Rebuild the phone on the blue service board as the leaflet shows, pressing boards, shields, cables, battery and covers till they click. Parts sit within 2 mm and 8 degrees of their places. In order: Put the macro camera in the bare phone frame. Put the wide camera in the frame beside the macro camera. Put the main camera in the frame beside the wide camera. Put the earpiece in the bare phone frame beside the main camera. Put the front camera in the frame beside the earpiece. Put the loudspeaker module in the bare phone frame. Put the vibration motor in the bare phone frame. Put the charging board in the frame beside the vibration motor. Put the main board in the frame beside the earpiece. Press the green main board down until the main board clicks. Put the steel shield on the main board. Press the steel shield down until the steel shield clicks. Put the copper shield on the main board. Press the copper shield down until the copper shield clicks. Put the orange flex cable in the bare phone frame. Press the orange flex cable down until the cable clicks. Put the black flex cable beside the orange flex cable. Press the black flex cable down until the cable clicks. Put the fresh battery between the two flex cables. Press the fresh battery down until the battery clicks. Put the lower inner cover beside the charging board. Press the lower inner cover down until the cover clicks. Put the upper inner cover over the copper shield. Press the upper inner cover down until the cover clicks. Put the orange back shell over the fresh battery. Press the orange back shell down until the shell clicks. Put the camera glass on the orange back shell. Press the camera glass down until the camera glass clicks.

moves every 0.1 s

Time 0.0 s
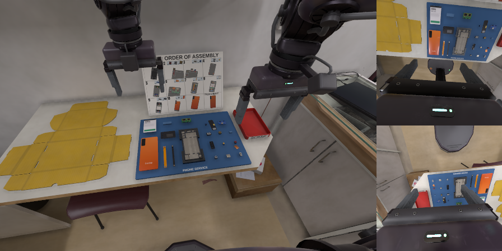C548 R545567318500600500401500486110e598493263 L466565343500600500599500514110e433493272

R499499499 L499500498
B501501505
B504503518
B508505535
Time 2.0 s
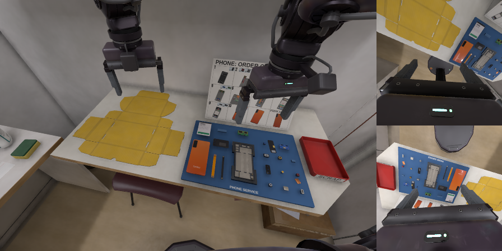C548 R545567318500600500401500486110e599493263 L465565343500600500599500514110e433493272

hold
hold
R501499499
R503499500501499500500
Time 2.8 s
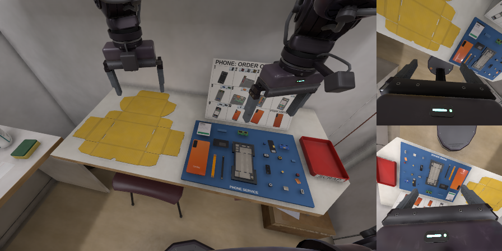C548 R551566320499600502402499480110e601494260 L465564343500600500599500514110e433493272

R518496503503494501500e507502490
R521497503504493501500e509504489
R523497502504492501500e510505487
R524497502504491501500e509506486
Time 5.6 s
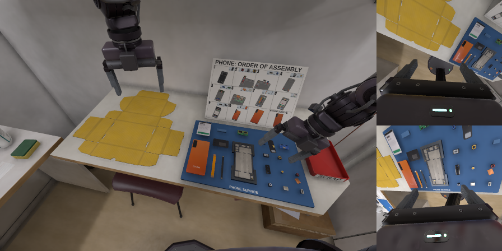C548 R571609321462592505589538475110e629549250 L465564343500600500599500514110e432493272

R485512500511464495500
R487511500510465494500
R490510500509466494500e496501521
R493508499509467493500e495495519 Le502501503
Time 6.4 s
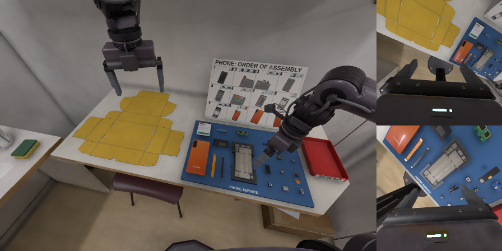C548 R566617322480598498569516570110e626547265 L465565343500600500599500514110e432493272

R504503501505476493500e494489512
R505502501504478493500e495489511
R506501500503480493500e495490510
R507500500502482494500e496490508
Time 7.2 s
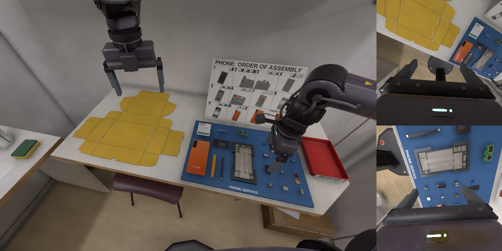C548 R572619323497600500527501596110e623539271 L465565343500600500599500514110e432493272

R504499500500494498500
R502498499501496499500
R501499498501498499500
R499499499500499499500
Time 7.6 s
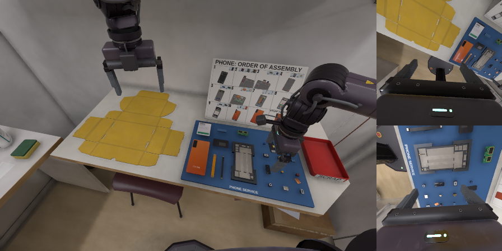C548 R574618324500600500520500598110e623538271 L465564343500600500599500514110e432493272

hold
hold
hold
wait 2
R499498497
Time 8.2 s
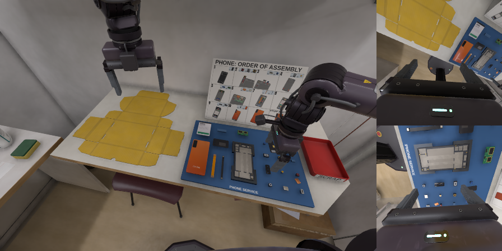C548 R573618324500600500519500598110e622538271 L465564343500600500599500514110e432493272

hold
hold
hold
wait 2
R506503497 L496500499
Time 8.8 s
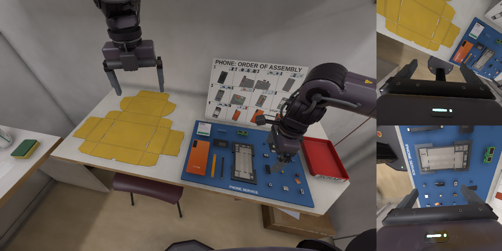C548 R574618323500600500519500598110e623538271 L465564343500600500599500514110e432493272

R514508495500500500460e505505491 L493500500
R525515493500500500460e508509483 L488500501
R535521492501500500460e509516477 L484499501
R537523491e508523476 L481499502
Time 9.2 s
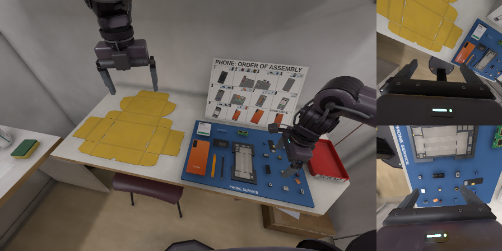C548 R586626321499600500519500598099e626544263 L460564344500600500599500514110e431493272

R523515494500500499460e505513488 L481499502
R507505497500500499460e499501499 L488500501
R499499499500500499460 L494500500
R498498499500500500460
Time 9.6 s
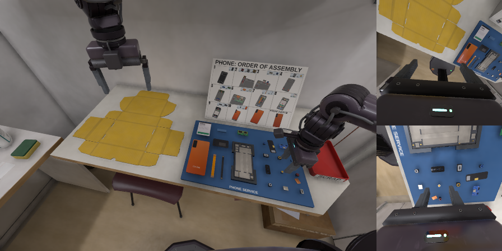C548 R590629320500600500519500598041e628548259 L455565345500600500599500514110e429493272

R499499498500500500470
hold
hold
hold
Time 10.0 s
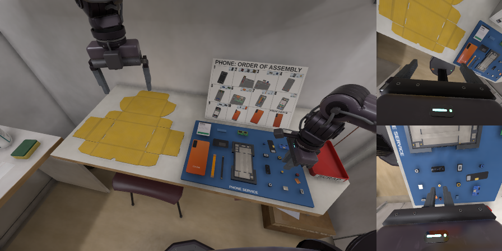C548 R590629320500600500519500598019e628548259 L456565345500600500599500514110e429493272

hold
hold
hold
L499499497
L498499497
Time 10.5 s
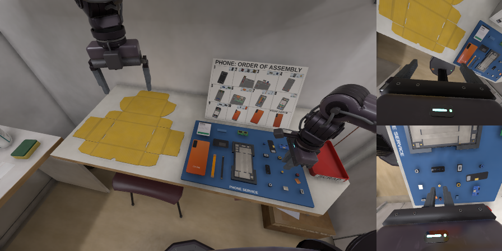C548 R590629320500600500519500598019e628548259 L456565345500600500599500514110e429493272

L498499497
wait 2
R500499499
L499500499
Re499494503 Le502499503
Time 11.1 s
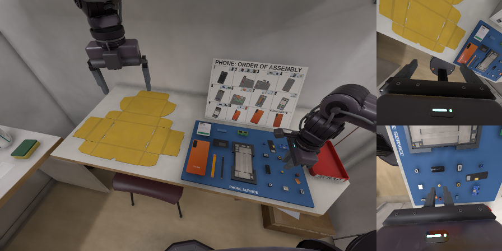C548 R590629320500600500519500598019e628548259 L455565345500600500599500514110e428493271

R499500498e499491504 L499501498e499496504
Re499487504 Le497495505
Re499484505 Le496494506
Re498482506 Le495492507
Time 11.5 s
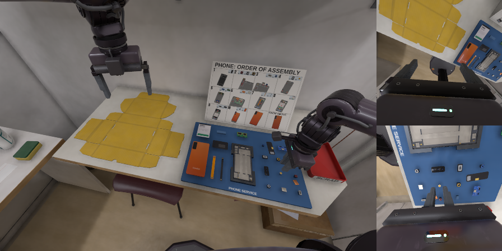C548 R590633320500600500519500598019e627548260 L455569345500600500599500514110e426494272

Re498480507 Le495490507
Re498478508 Le495490508
Re498477508 Le495490508
Re497477509 Le495489508
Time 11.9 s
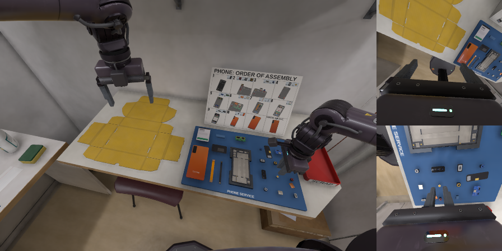C548 R590641320500600500519500598019e627547262 L455577345500600500599500514110e423497274

Re497477510 Le496489508
R499499499e496477511 Le497489508
Re496478511 Le497490508
Re496480511 L499499499e498491507
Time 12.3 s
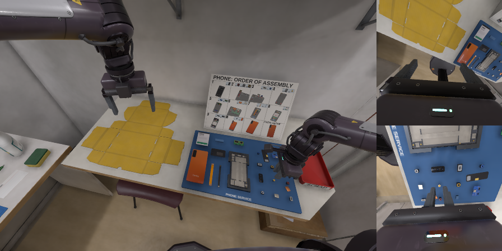C548 R590650320500600500519500598019e626546265 L455586345500600500599500514110e420501277

Re496483510 Le499493507
R500498499e497487509 Le500494506
Re497490507 L499499498e501495505
R499498498 Le501497503
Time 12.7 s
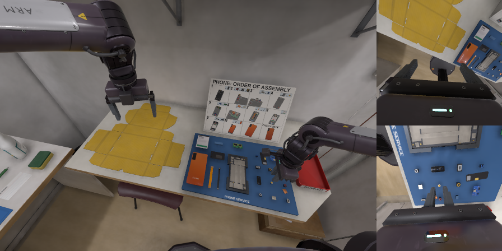C548 R590656320500600500519500598019e625546268 L455592345500600500599500514110e419503279

R499498498
hold
hold
R506503497
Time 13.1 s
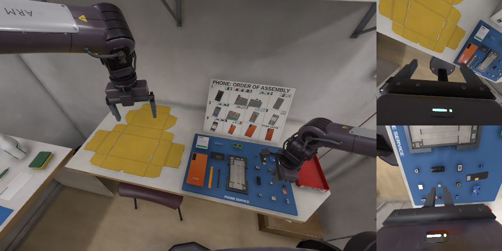C548 R590656320500600500519500598019e625547268 L455592345500600500599500514110e419503279

R516508495e504508493
R529514492e506512485
R537519490e505511483
R532517491e502508489
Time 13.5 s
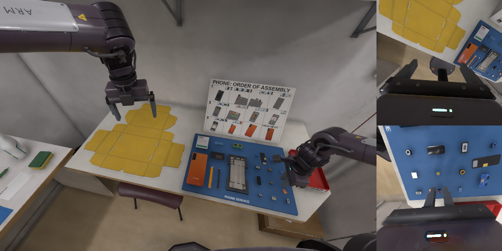C548 R604663317500600500519500598019e627551261 L455591345500600500599500514110e419503279

R521512493e501504497
R509506497e499501502 Le503500502
hold
hold
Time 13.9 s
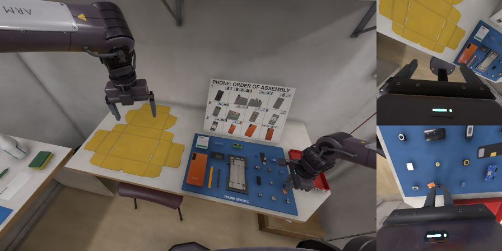C548 R608666316500600500519500598019e628552259 L455592345500600500599500514110e419503278

hold
hold
hold
hold
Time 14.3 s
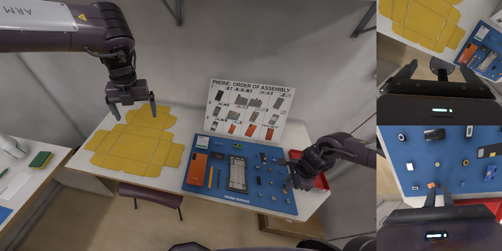C548 R608666316500600500519500598019e627552259 L455592345500600500599500514110e419503278

hold
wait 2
R499502498 L499499498
R498506498
R498505499500501500500
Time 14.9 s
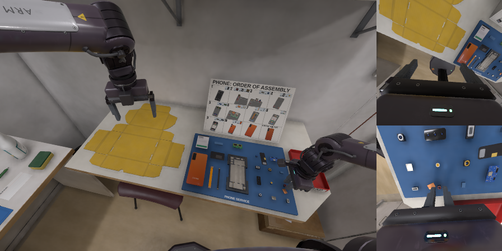C548 R607668316500600500519500598019e627552261 L455591345500600500599500514110e419503278

R499503499500501500490
hold
hold
hold
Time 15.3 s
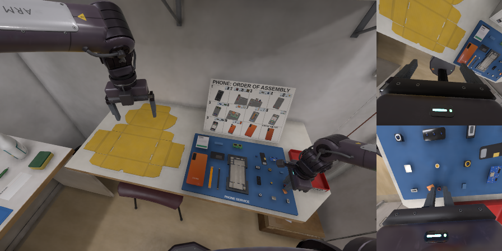C548 R607669316500600500520500598019e627552261 L455592345500600500599500514110e419503278

hold
hold
hold
R499495499500500500497
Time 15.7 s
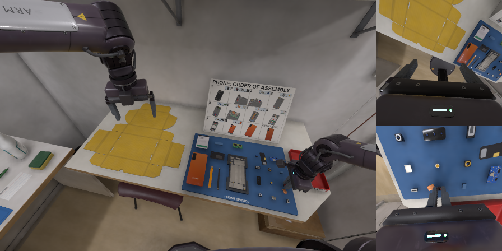C548 R607669316500600500520500598009e627552261 L455591345500600500599500514110e419503278

R498490499
R492487503
R483487507e498501509 Le503500502
R469490515
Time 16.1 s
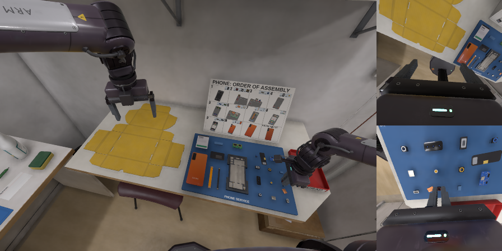C548 R602664319500600500520500598009e627552261 L455592345500600500599500514110e419503279

R457494520
R449495527
R445498527
R444499528
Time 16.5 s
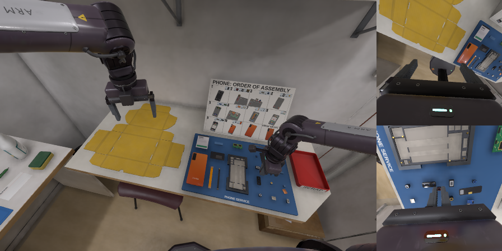C548 R580663330500600500520500598009e619552279 L455592345500600500599500514110e420503278

R445499527
R448500525
R453502522
R465504516
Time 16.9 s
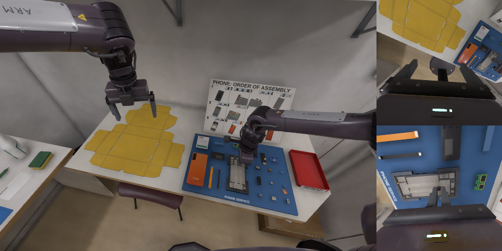C548 R558664341500600500520500598009e605554297 L456592344500600500599500514110e420503278

R479506510501501500500
R491506505
R498506500
R500504498
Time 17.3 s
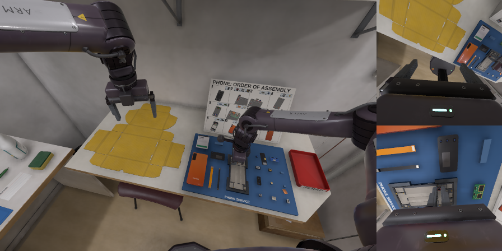C548 R554667343500600500521500598009e600556301 L456592344500600500599500514110e420503278

hold
hold
hold
hold
hold
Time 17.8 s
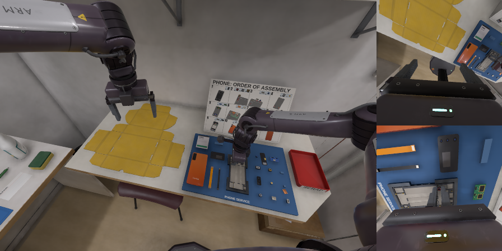C548 R554667343500600500521500598009e600556301 L456592344500600500599500514110e420503278

hold
hold
R499499500
R499500501
R499502500
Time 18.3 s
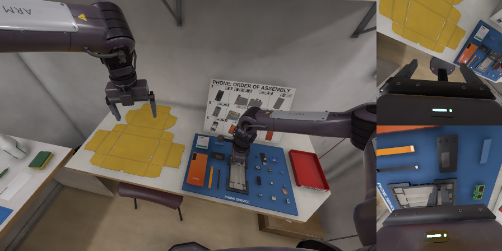C548 R554668344500600500521500598009e600556301 L456592344500600500599500514110e420503278

R499503499
hold
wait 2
R500499499500500500505
hold
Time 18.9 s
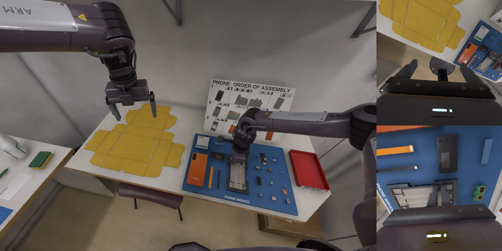C548 R554668344500600500521500598009e599557301 L456592344500600500599500514110e420503278

hold
R499499498
hold
hold
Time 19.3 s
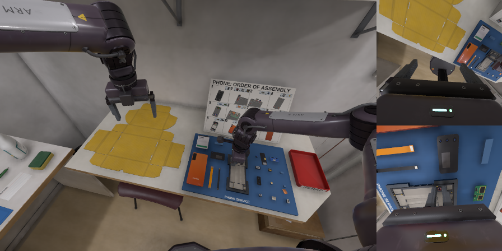C548 R554668344500600500521500598014e599557301 L456592344500600500599500514110e420503278

R500496499
R500492499
R500490497500502500500
R502490492500507500500
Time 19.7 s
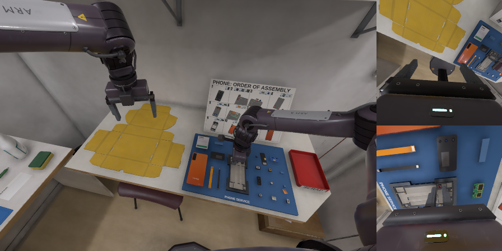C548 R555665343500600500524500597014e600556300 L456592344500600500599500514110e420503278

R507491485500516500505
R512493478500525500500
R515496472500531500500
R518498469499535500500
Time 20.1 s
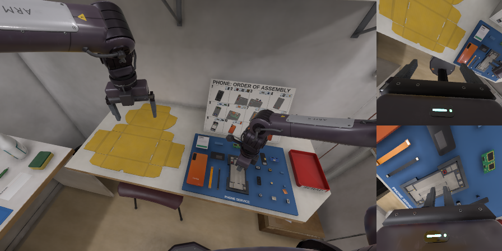C548 R560663333500600500560500580019e608556293 L456592344500600500599500514110e420503278

R519499468500538500500e519499478
R518500467500538500500
R517499468500538500500
R518499468500538500500
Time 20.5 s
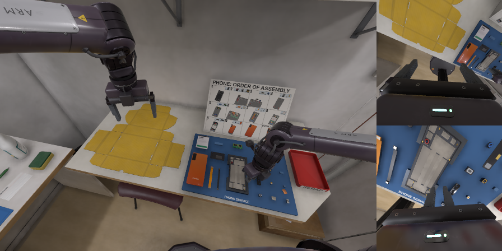C548 R569663320500600500594500533019e618556281 L456592344500600500599500514110e420503278

R517500469500536500500
R516503470499534500500
R513505476499528500500
R509507484500519499500
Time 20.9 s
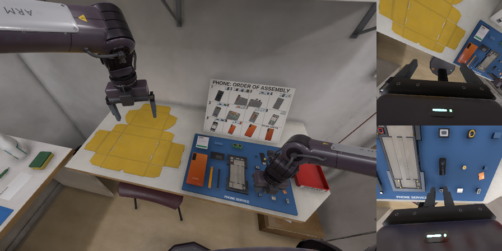C548 R576665309500600500599500487019e624556269 L455592345500600500599500514110e419503279

R504507491500511499500
R500503496
hold
hold
hold
